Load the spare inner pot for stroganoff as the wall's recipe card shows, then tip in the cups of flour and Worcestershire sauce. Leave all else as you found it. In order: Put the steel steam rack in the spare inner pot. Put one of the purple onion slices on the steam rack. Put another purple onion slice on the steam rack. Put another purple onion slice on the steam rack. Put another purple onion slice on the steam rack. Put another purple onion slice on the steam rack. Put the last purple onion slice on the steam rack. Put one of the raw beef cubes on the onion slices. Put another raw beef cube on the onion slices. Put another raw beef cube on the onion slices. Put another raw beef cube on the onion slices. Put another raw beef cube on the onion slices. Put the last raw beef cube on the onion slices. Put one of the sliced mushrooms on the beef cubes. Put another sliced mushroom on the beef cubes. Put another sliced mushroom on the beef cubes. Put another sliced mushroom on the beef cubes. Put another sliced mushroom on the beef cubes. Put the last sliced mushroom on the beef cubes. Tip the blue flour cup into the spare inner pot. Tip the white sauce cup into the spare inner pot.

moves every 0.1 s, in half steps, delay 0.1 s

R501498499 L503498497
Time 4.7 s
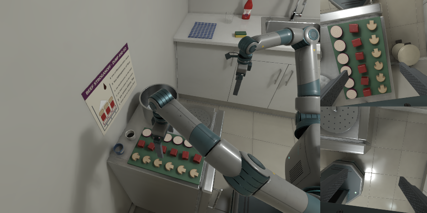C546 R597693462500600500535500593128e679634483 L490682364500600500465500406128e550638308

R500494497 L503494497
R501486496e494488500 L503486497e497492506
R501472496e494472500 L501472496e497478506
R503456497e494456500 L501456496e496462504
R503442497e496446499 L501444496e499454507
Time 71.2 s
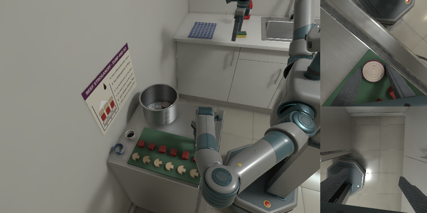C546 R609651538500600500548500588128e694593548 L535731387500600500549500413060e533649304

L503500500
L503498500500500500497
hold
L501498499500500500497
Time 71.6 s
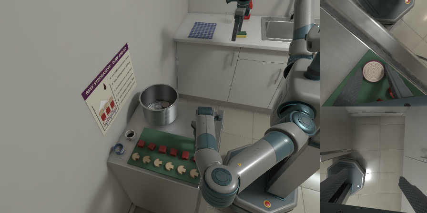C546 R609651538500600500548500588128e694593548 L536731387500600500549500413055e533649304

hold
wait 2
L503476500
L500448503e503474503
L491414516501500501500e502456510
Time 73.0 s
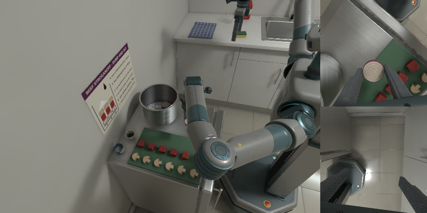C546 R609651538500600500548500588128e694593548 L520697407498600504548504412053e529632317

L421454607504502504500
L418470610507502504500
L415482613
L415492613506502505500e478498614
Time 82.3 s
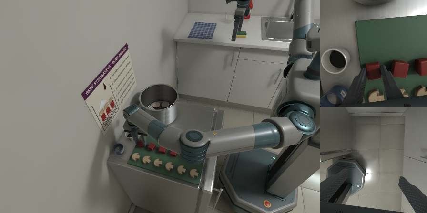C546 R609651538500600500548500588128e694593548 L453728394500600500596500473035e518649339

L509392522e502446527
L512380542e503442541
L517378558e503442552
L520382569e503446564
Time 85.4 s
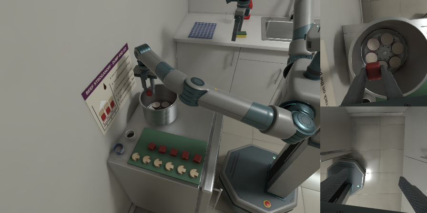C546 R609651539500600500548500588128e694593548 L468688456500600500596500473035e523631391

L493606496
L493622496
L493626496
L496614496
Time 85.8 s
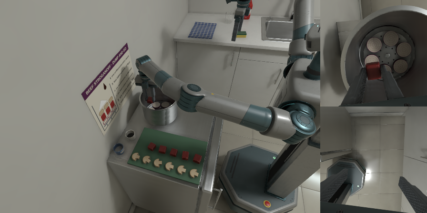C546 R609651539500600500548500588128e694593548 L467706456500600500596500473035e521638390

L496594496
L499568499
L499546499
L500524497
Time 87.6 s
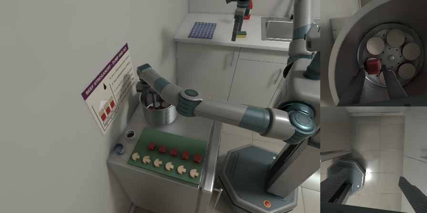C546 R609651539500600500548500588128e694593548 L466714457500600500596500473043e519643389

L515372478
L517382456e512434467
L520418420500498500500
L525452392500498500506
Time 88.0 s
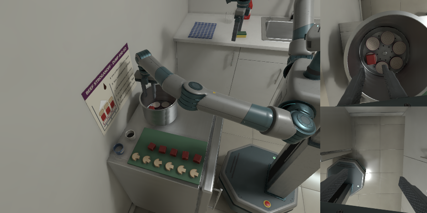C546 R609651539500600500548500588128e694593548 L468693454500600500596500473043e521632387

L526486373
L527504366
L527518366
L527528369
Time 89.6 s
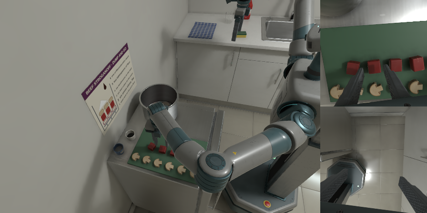C546 R609651538500600500548500588128e694593548 L483718384500600500597500474049e529643312

hold
hold
L504498498
hold
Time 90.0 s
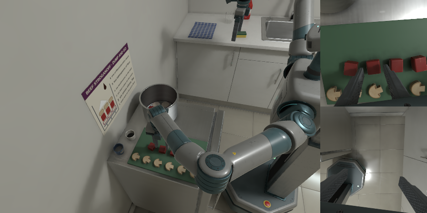C546 R609651538500600500548500588128e694593548 L483721384500600500597500474049e529644312

L503508500
L501524499
L501538499
L501542499
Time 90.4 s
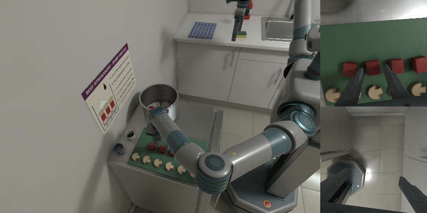C546 R609651538500600500548500588128e694593548 L483723383500600500597500474049e529644312

L503532500
L503518500
hold
hold
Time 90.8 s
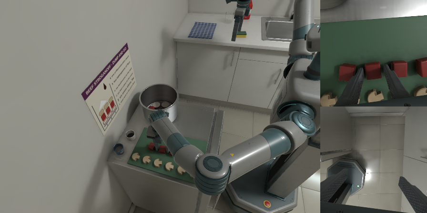C546 R609651538500600500548500588128e694593548 L484729383500600500597500474049e528647312

hold
L501498499500502500497
L501498499500502500496
L501498499500500500497
hold
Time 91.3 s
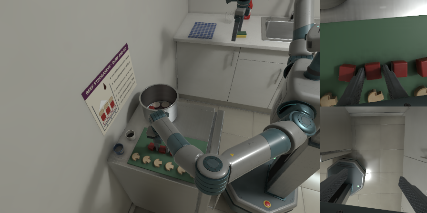C546 R609651538500600500548500588128e694593548 L483729383500600500596500473045e528647312

L503498500499500501497
hold
L503498500500500500497
hold
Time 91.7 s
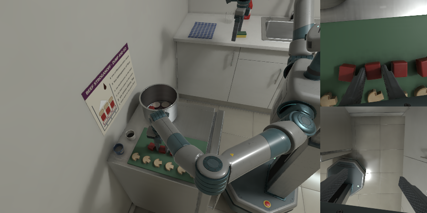C546 R609651538500600500548500588128e694593548 L484729383500600500596500474040e528647312

hold
L501498499501500501497
hold
hold
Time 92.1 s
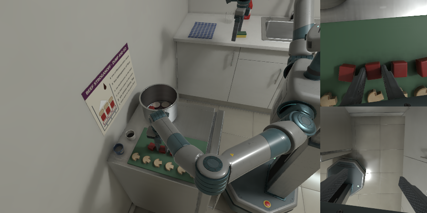C546 R609651538500600500548500588128e694593548 L484729383500600500597500474038e528647312

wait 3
L501498501
hold
hold
L501474501
L502446504
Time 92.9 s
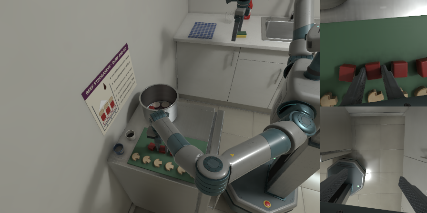C546 R609651538500600500548500588128e694593548 L483729384500600500597500474037e528647312

L502410518
L504390537e494450533
L506382563
L508384582
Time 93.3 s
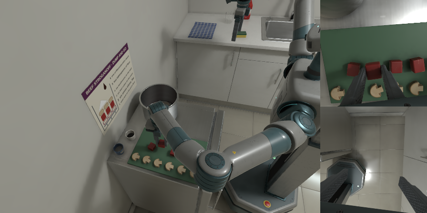C546 R609651538500600500548500588128e694593548 L483717386500600501597501474037e528643313

L510388595
L510392600
L509404607
L509418616e485444615
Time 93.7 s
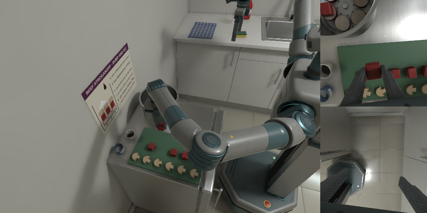C546 R609651538500600500548500588128e694593548 L484699401500600500597500474037e525633325

L511444628
L511466637
L511484640
L511494634
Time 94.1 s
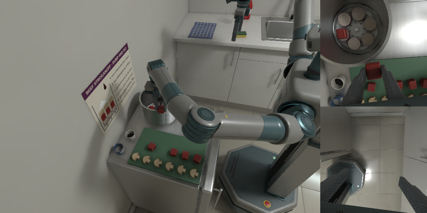C546 R609651538500600500548500588128e694593548 L485688421500600500597500474037e523625345

L509498613
L508498585
L506498549
hold
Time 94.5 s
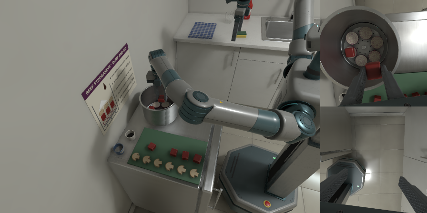C546 R609651539500600500548500588128e694593548 L486687443500600500597500474037e521624364

hold
hold
hold
hold
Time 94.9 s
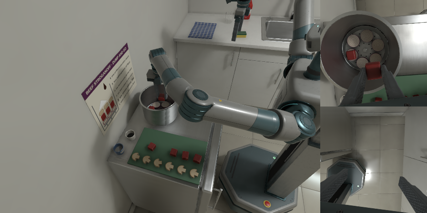C546 R609651538500600500548500588128e694593548 L486687444500600500597500474037e521624366

L501520499
L503546497
L504582493e487534496
L504606490
L505622489500500500500
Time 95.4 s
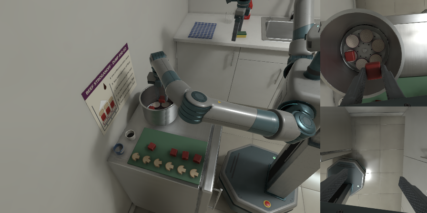C546 R609651539500600500548500588128e694593548 L487694444500600500596500474037e520627366

L505626489
L504614490
L503594491
L504568493
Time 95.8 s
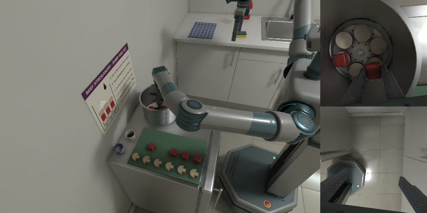C546 R609651539500600500548500588128e694593548 L487714443500600500597500474037e517636364

L503546494
L503524497
L503510497500500500508
hold
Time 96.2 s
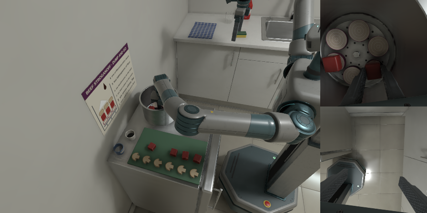C546 R609651539500600500548500588128e694593548 L487724442500600500596500474037e516641363

hold
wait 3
L500476500
L500450503
L499414504e510454512
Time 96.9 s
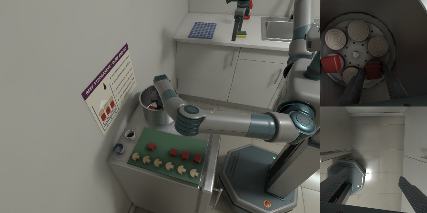C546 R609651539500600500548500588128e694593548 L487724442500600500596500474045e516641363

L500390506e515442514
L499372507e517438516
L500366503
L502370483
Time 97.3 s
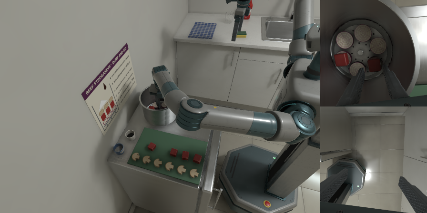C546 R609651538500600500548500588128e694593548 L487711443500600500596500474045e518633364

L507384457500502500500
L513424419500504500500
L518468391500506500497
L520506371499506499500
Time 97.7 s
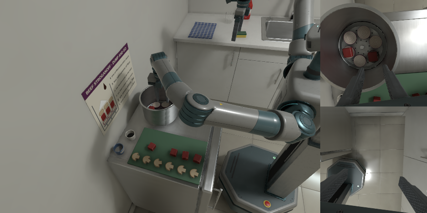C546 R609651539500600500548500588128e694593548 L488689438499600500596501473045e521624359

L523528368499506499500e512516377
L525544369
L525554375499504499500
L523562379499504499500
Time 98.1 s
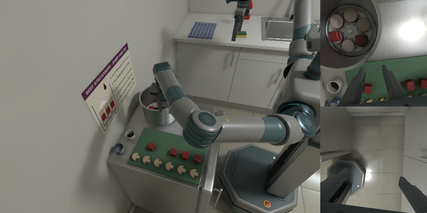C546 R609651538500600500548500588128e694593548 L491692417499600500595501470042e524626338

L522568381500506497500
L521574385
L522578386500506500500
L521578393
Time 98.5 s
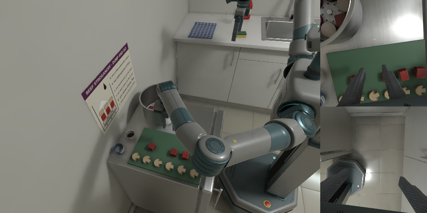C546 R609651538500600500548500588128e694593548 L495703397500600500594500467042e528635318

L520576400500504500500e536548418
L514570427
L510560454499502499500
L505540480
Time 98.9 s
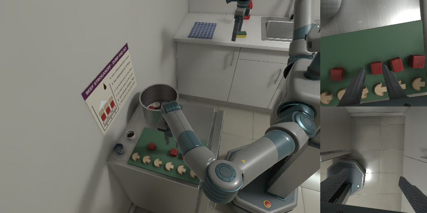C546 R609651538500600500548500588128e694593548 L498714382499600500594501465042e534643303

hold
L501504499500500500500
hold
hold
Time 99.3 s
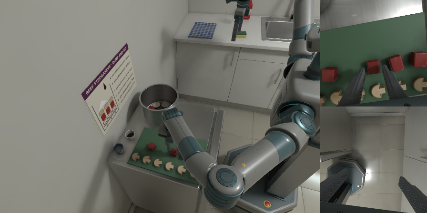C546 R609651538500600500548500588128e694593548 L498721378500600500593500464042e535646302

L503516500500500500504
L501532501
L501542501
L501538501
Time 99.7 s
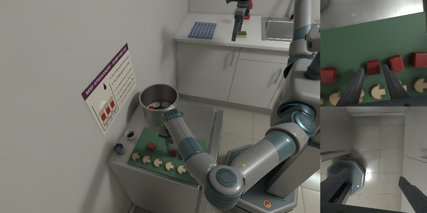C546 R609651538500600500548500588128e694593548 L499723378500600500593500464046e534646302

L501526499
hold
hold
hold
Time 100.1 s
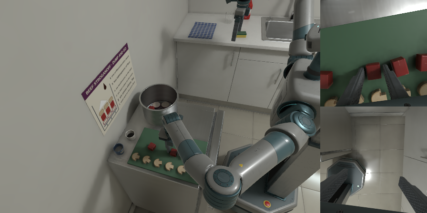C546 R609651538500600500548500588128e694593548 L498729378500600500593500464046e534648302

L503498500500498500497
L503498500500498500496
hold
L501498499500500500497
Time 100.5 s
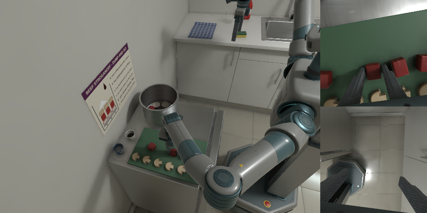C546 R609651538500600500548500588128e694593548 L499729378500600500594500465042e534648302

hold
L501498499500500500497
hold
L503498500501500501497
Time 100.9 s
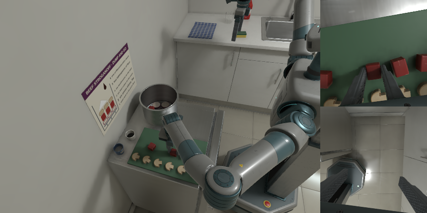C546 R609651538500600500548500588128e694593548 L499729378500600500594500465036e534648302

hold
hold
hold
hold
L500476500
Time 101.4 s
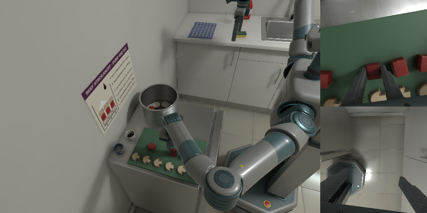C546 R609651538500600500548500588128e694593548 L499729378500600500594500465035e534649302

L501452501
L500420514e496466516
L501402531e490452531
L499396559
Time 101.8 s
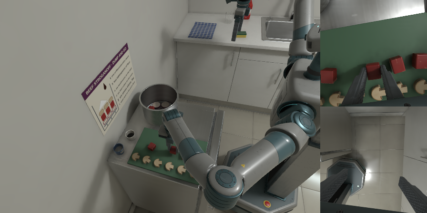C546 R609651538500600500548500588128e694593548 L498723379500600500594500465035e535647302

L498402581
L497408596
L496412601
L496412601
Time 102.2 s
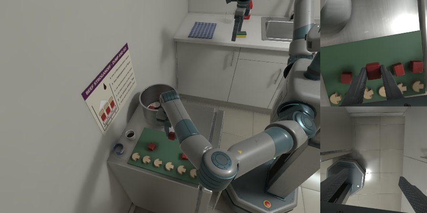C546 R609651538500600500548500588128e694593548 L497705393500600500594500465035e530637312

L497414602e476442604
L497424608500500500500e479444610
L496438615
L496458623
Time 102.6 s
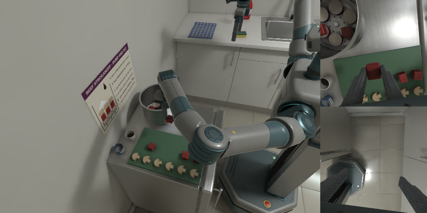C546 R609651538500600500548500588128e694593548 L496691410500600500594500465035e526628328

L494476629
L494490632
L492496630
L495496627e497494632
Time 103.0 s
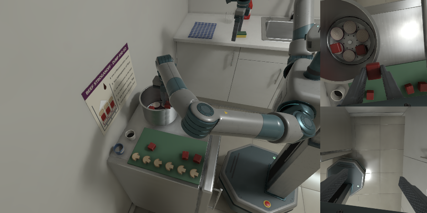C546 R609651539500600500548500588128e694593548 L495687432501600500594499465035e523623349

L495498619
L497498599
L498498575
L498498542
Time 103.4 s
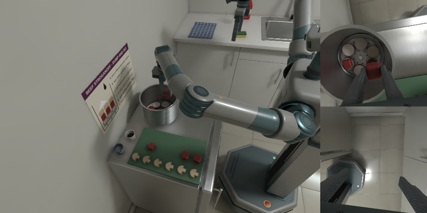C546 R609651539500600500548500588128e694593548 L493687451501600499594499465035e522623369

L499498518
hold
hold
hold
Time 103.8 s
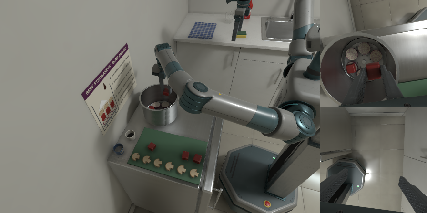C546 R609651539500600500548500588128e694593548 L493687455500600500594500465035e522623375

hold
hold
hold
L500498494
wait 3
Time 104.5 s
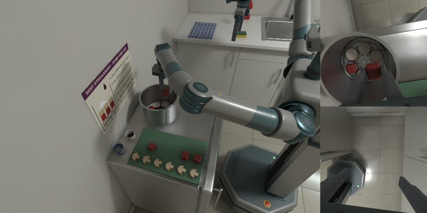C546 R609651539500600500548500588128e694593548 L493687455500600500594500465035e522623375

hold
L503520497
L506546497
L507582496
L508606497
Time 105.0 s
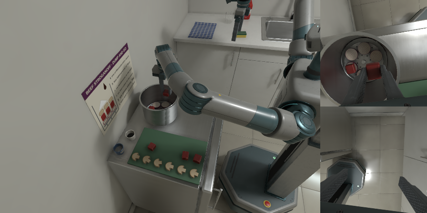C546 R609651539500600500548500588128e694593548 L493690455500600500594500465035e522624374

L508622497e482556499
L511626497
L511612497
L510594498
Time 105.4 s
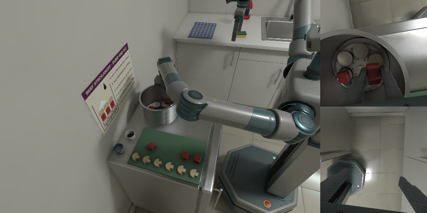C546 R609651539500600500548500588128e694593548 L494706455500600500594500465035e519633373

L506568497
L504546496
L503524497
L501510499500500500508
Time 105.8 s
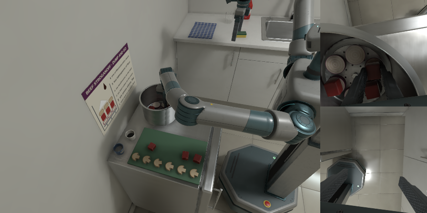C546 R609651539500600500548500588128e694593548 L495723455500600500594500465035e517640373

L501502499
hold
hold
hold
hold
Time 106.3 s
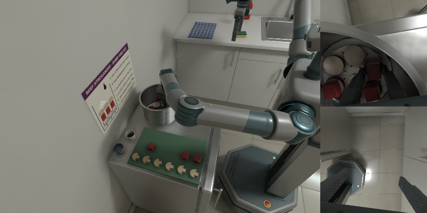C546 R609651539500600500548500588128e694593548 L495724455500600500594500465043e517641374

L500474497
L499446499
L496406499
L494382497
L493362499e520434508
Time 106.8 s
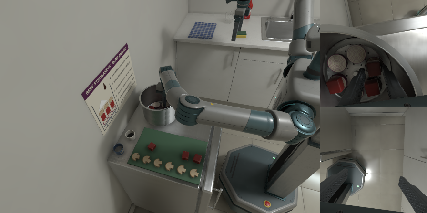C546 R609651539500600500548500588128e694593548 L495718455500600500594500465043e518637373

L491358495e521432509
L484370476500504500500
L476392450500506500503
L464434413500508500500
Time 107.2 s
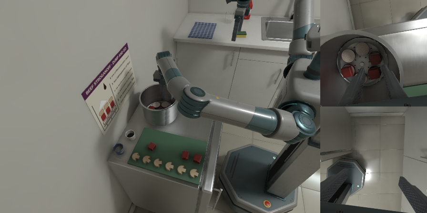C546 R609651539500600500548500588128e694593548 L493695454500600500594500465043e521626373

L454468385500508500500
L450496367500510500500
L449508361500510500500e497518395
L451522363500510500500e500522398
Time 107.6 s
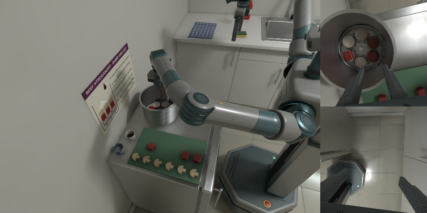C546 R609651539500600500548500588128e694593548 L486687438500600500592500460046e521625359

L454536368499508499500
L456556378499508499500
L457576385497508500500
L459588392499510501500
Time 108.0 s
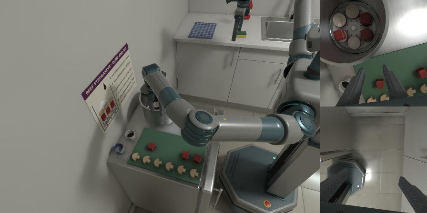C546 R609651538500600500548500588128e694593548 L479692416500600500589500455046e522629342

L460594396499510501500
L463594399500510500500
L468592406500508500500e507546446
L475582430500506500500
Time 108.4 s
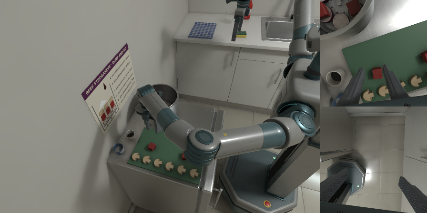C546 R609651538500600500548500588128e694593548 L472708398500600500587500450046e522639329

L486568459
L495544482
hold
hold
